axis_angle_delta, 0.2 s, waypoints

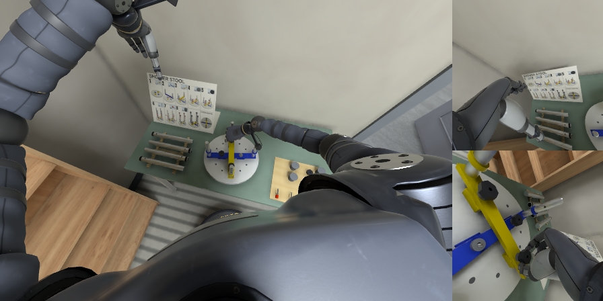R 532 -208 88, 38 -4 -93, 10 100 0, 18, tips 16 24 124, 16 69 125, 6 45 64, -10 42 57, -22 41 52. L 603 24 539, 0 0 -100, -100 0 0, 96, tips 15 12 123, 21 -106 124, 4 -106 125, -13 -107 122, -28 -104 102. Base. Head -20 62. Camera 110 -22 820, 44 -16 -88, -34 -94 0

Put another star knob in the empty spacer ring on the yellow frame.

right position: 0.0 0.0 -0.1; rotation: -0.46 0.79 0.40 0.1; gripper: 2.1; thumb: -1.1 -0.1 0.0; index: 1.0 0.1 0.0; middle: 0.0 0.0 0.2; ring: 0.0 0.0 0.1; little: 0.1 -0.1 0.2
left position: 0.0 0.0 0.0
base: 0.0 0.0 0.0
head: 0.1 0.0
